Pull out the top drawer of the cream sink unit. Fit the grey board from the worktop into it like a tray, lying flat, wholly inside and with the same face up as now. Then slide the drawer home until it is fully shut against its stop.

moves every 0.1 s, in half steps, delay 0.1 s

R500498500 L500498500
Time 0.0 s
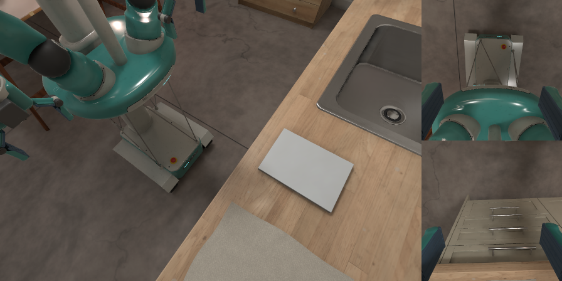C562 R416591303500600500559500581096e363527353 L486580369500600500441500419096e464530437

R507500499498496499500 L506502496498496499500
R522506495496490498496 L515508492496490500494
R545514490495482497500 L530518484493482501500
R569520487493474497481 L548530474488474501475
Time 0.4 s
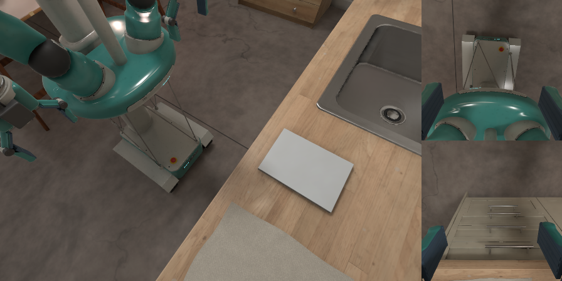C562 R419592303501600498554501584092e365528352 L488581368500600498446498416094e464531437

R583524485489468495500 L560536469487468500500
R590526484488466492468 L562538468487466500468
R589526485488464492500 L562538468487466500500
R589526485488464492474 L562538468485466499471
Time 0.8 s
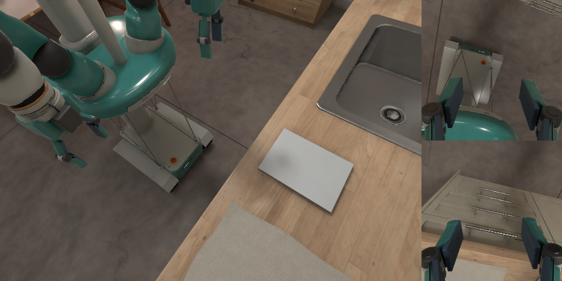C562 R440599299507599491529507596055e377530344 L503591360501599487471488405051e472536432

R590528484488466492500 L562538468485466499500
R590528484487466494469 L562538468485466499467
R589528485487464494500 L562538468485466499500
R588526487486464491475 L561538470485466499479
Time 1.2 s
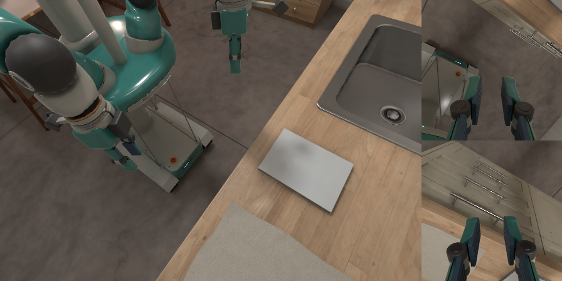C562 R458605296513598486506514599020e387533340 L516599354505597478493479403015e477540430

R588526489486466491500 L561538470483466498500
R588528489486466491500 L560538471483466498500
R590528488486466491500 L562538472485464499500
R590528488486466491500 L561540470484464501500
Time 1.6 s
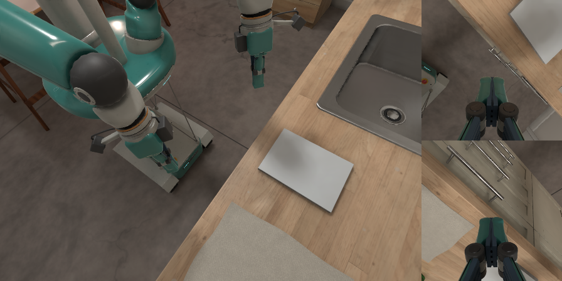C562 R478612293523595481481524595000e400538336 L530609347512594469519467407000e483546426

R589530490486466493500 L560540471482466500500
R587530491486466493500 L560540473483468498500
R586528493485466490500 L560538473483466498500
R586528493485466490500 L560538473483466498500
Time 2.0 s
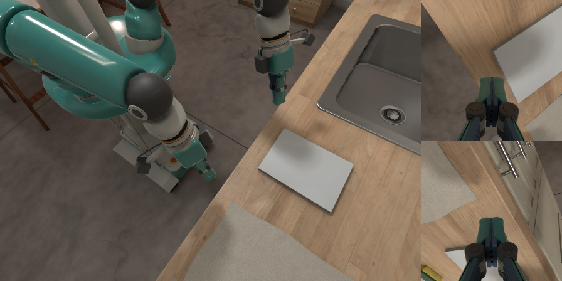C562 R498619291533592479458534584000e414547333 L544618340521590462542457420000e489554421

R586530493484466492500 L559540475483466498500
R585532494484466492500 L560540478482466500500
R584530496483468489500 L554536480485470499500
R581530497483468489500 L546532482486474498500
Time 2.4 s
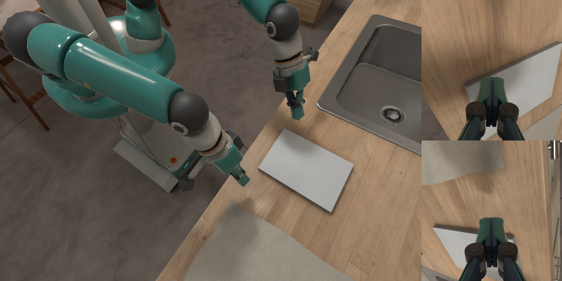C562 R518627290544587478441546566000e427558332 L557628335531585457561448440000e494565416

R566524496485472490500 L530520488489482499500
R547518498488480492500 L514508494494490499500
R527508500494490495500
R511500501496496498500 L499498502
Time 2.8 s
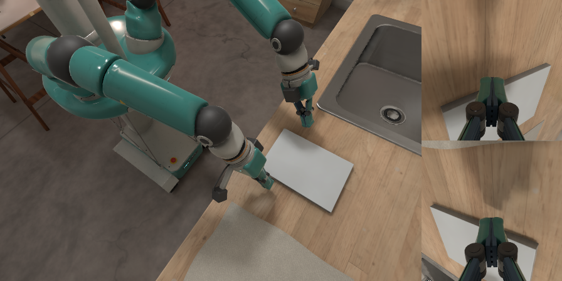C562 R531633290552583479433555550000e436570332 L563633332537582456567444451000e496573412

L499496502
hold
hold
hold
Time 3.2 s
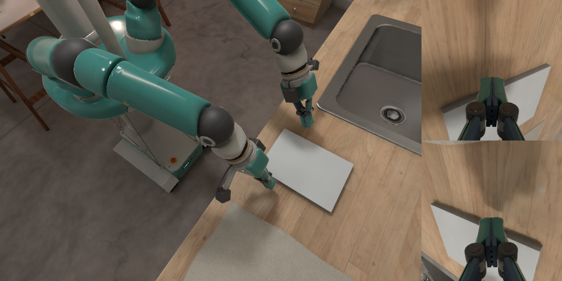C562 R532633289553582478433556548000e437572332 L563633333537582456567444451000e496573412

hold
R497496501
R497494501 L497494501
R497494501 L497492501
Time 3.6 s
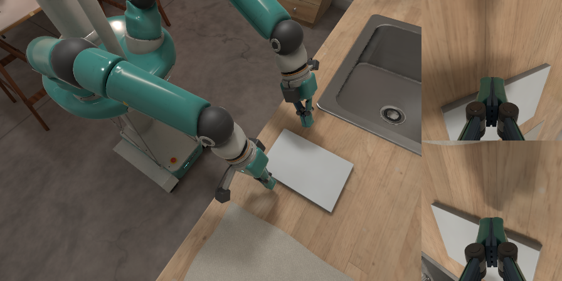C562 R532633289553582478433556549000e437571332 L563633333537582456567444451000e496573412

R496494503
hold
hold
R502504501 L497506501
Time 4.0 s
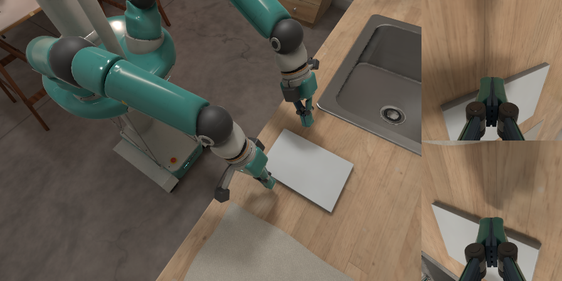C562 R531632290553582478433556549000e436571332 L563632332537582456567444451000e496572412

R503512504 L496514498
R504522506 L495524493
R507526508 L492526489
R508520511 L490518489
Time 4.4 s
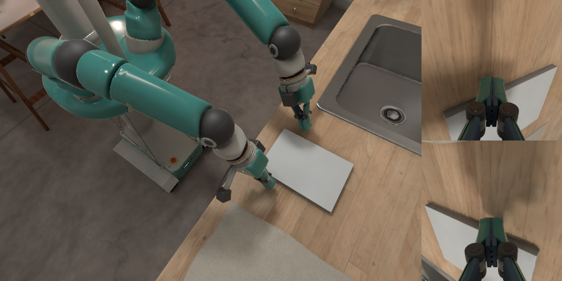C562 R532636290553582479433556548000e437572332 L562637331537582456567444451000e496574412

R509508513 L490508489
R506500514 L489500490
R505496513 L490496493
R498496517 L491496505
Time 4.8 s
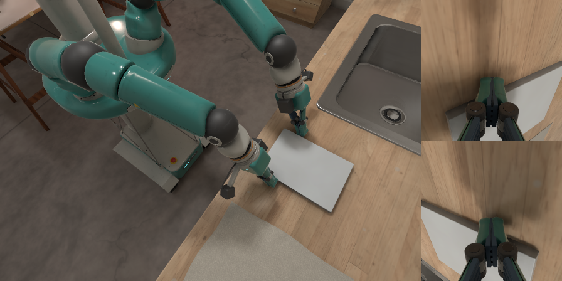C562 R534639293553582478433556549000e439574333 L561639329537582456567444451000e495576410

R493496528 L486498520
R484496548 L478496541
R476496564 L470496557
R473496574 L467496564
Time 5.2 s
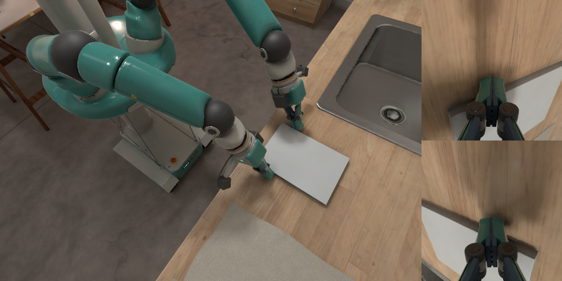C562 R531639301553582478433556549000e436566335 L557639337537582456567444451000e495566417

R473496574 L467496564
R473496574 L467496564
R475496570 L468496562
R478496560 L472496553
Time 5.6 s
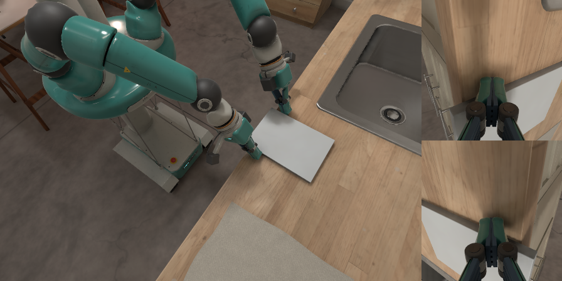C562 R526639314552582478433556549000e433559338 L552639350537582456567444451000e494557426

R484496548 L477496538
R491496527 L486496520
R498496514
hold
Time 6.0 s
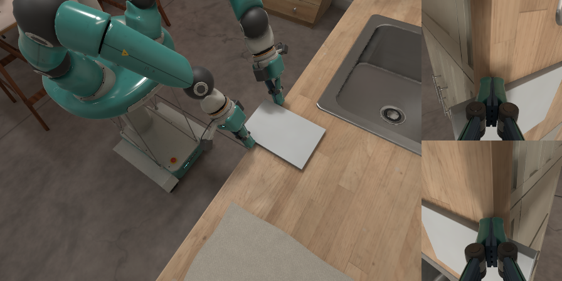C562 R522639321552582478433556549000e431554342 L548639357537582456567444451000e493552433

hold
R502496505
hold
L496496498
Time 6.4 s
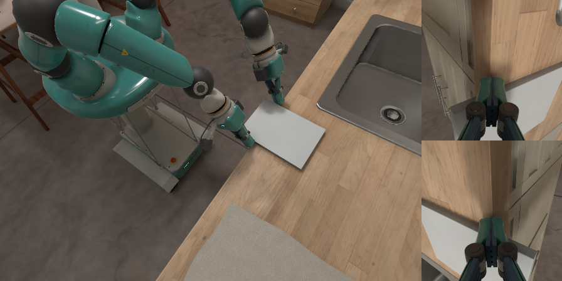C562 R522639321552582478433556549000e431554342 L548639357537582457567444451000e493552433

R499494502 L497496501
R495494497 L501494507
R482494487502498496500 L504490515498502499500
R467494475503494495500 L504488524495504497500
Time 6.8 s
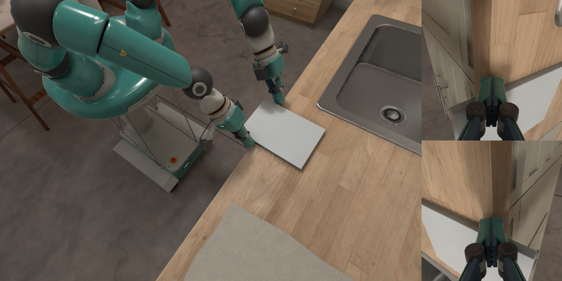C562 R522639321553582479433556548000e430553341 L549638358537582456567444451000e493551433

R451496468503490490500 L499486530489508495500
R439496466504488487500 L494484530486512491508
R437500470504488487500 L491490522486512491500
R445506471502488486512 L491496514486512493518
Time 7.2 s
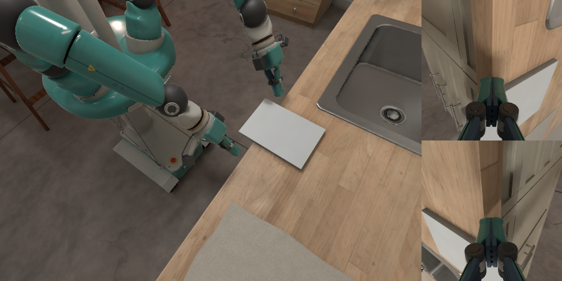C562 R510638313561578485434560545000e420550335 L548636364537576447560437452000e493548440

R451514472501488485500 L493502510486512493500
R455520469500490487530 L494504508485512490531
R456530463499492484500 L487504509482512487500
R456540457496492480530 L483504512480512486535
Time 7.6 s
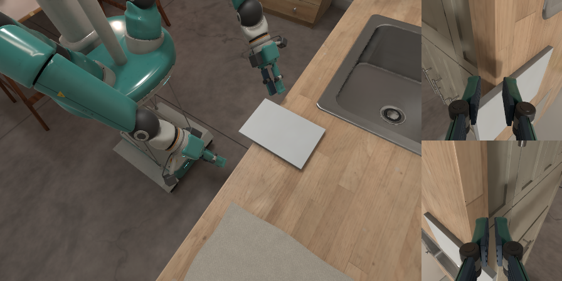C562 R500642307570571491438567540012e411549328 L547637366537567435551427454029e494548445

R456552448493494477500 L475502515477514482500
R457562442491494473500 L468500516476514482511
R462566435489494472500 L464498509474514481500
R468564429489494472500 L461498499473514478500
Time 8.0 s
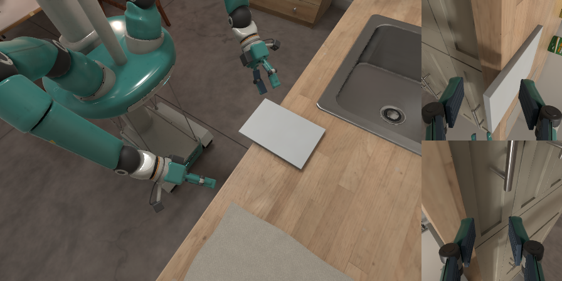C562 R490655294583556491449580533036e406560316 L541638369537549421536414464059e496550450

R470558423490494471500 L460498487473512478500
R473548423487494472500 L460498476472512480500
R483534434489494477500 L466498466470512479500
R498522450493494481500 L473498460472510480500
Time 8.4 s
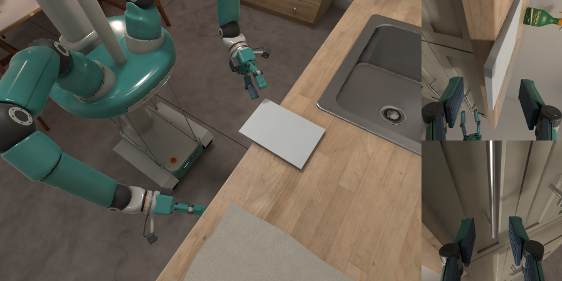C562 R485668277593536492466591523036e402581303 L532638365536525410518404480059e502556448

R516514472496496489500 L482502458476508482500
R528510489497500496500 L492504461481506484500
R530506497 L499502475489502490500
R525502499 L500500491495500496500
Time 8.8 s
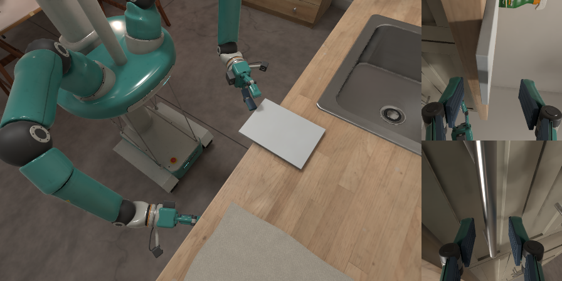C562 R489671272595530493472594520036e403593301 L530639356533506406505400495059e507568440

R513500500
hold
hold
R497496501500500500464
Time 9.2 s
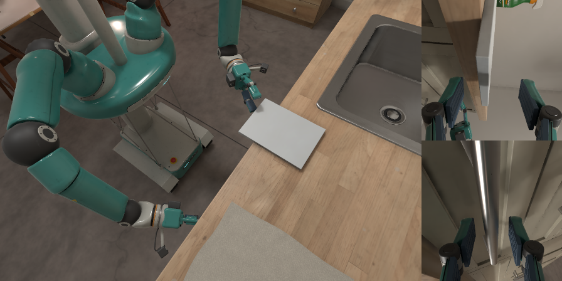C562 R491672272595530493472594520036e405594301 L530639356533505406504400497059e508570438

hold
R500498500
hold
hold
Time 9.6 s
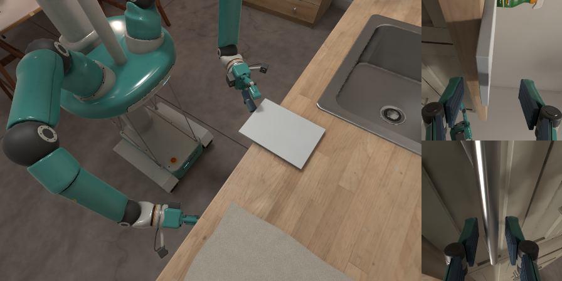C562 R491672272595530493472594520024e405594301 L530639356533505406504400496059e508570438

hold
L498496499
hold
hold
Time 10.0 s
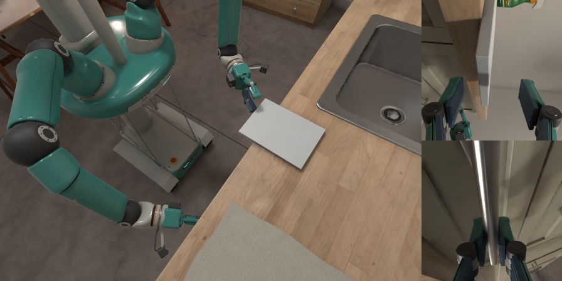C562 R491672272595530493472594520011e405595301 L529639356533505406504400496059e508570438

L499498502
hold
hold
hold
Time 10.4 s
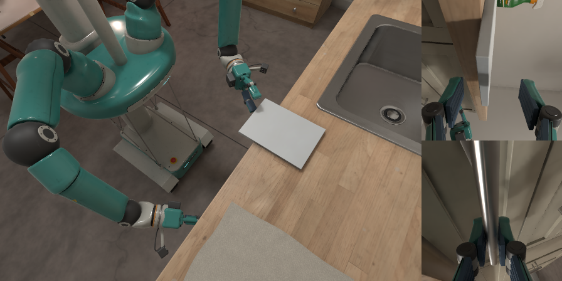C562 R491672272595530493472594520011e405595301 L530639356533505406504400496059e508570438

R493496505 L503498488
R486496511 L509498473
R469496523 L512498461
R445496540 L512496457498500499460
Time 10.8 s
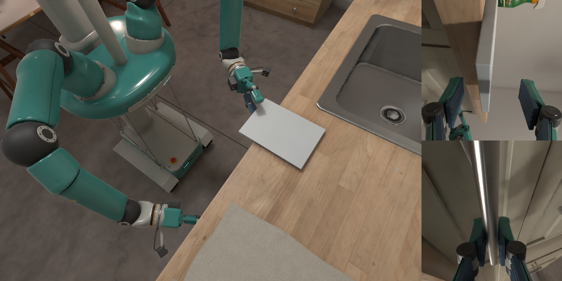C562 R491672272595530492472594520011e405594301 L531640351533505406504400496059e507570436

R421496557 L507494463498500499460
R413496565 L506494474500498500460
R415496561 L505498485
R418496560 L502500496500500500460
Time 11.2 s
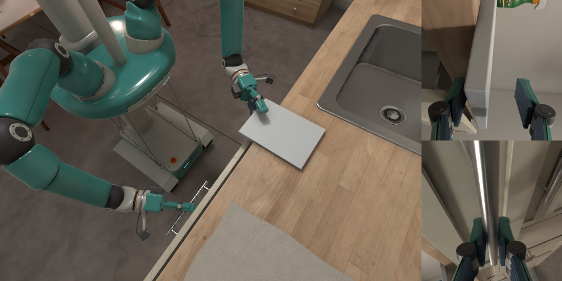C562 R472672286595530492472594520011e394587299 L534640343533505406504400497039e506573430

R415496561 L499496502500500500461
R412496562 L496494503
R412498562
R415498561
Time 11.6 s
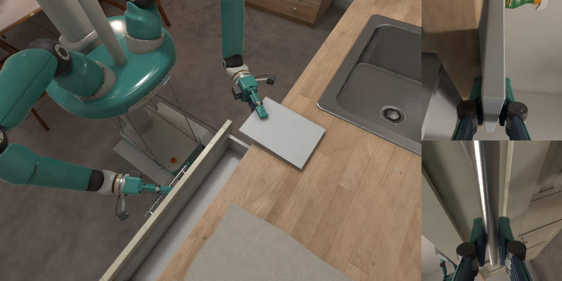C562 R456672297595530492472594520011e385585298 L534640343533505406504400496012e506573430

R415498561
R416498559
R426498553
R440496542 L497494501
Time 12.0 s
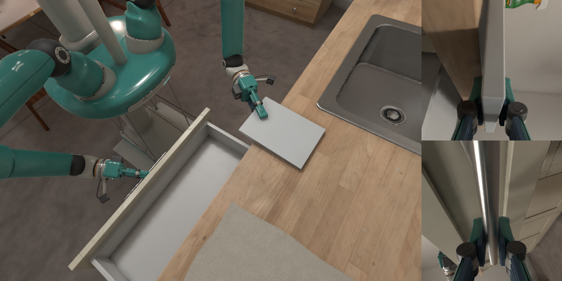C562 R438672311595529493472594520011e370586298 L534640343533505406504400496011e506573430

R461496526 L497484501
R478496514 L499472502
L500466500
R495496502 L498468499
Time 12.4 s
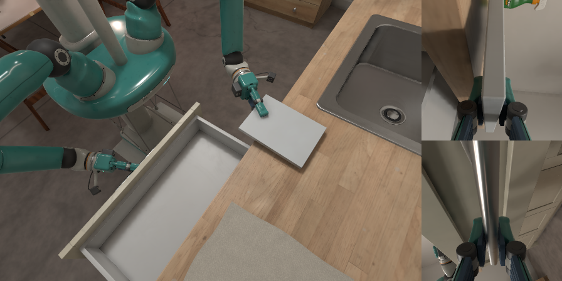C562 R431672316595529493472594520011e361587299 L534637343533505406505400496011e505570431

L497480501
L499490502497500496500
hold
hold
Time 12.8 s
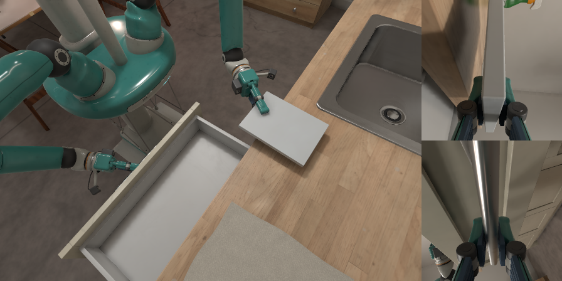C562 R431672316595530493472594520011e361587299 L534634343533505406504400497011e504568432

L480490504
L462484506499500502500
L433476510501498503500
L412470513503498504500
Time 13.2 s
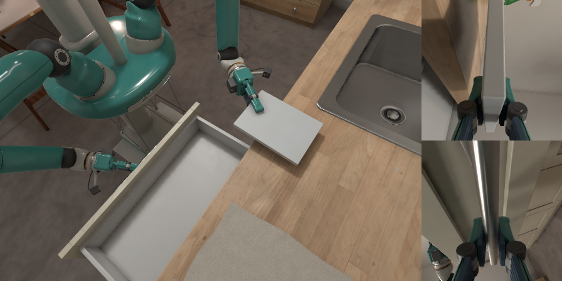C562 R431672316595530493472594520011e361587299 L528632344534505406505400496011e503566431

L398468513505500504500
L394468513505500504500
L393472510505500504500
L393478506504502506500
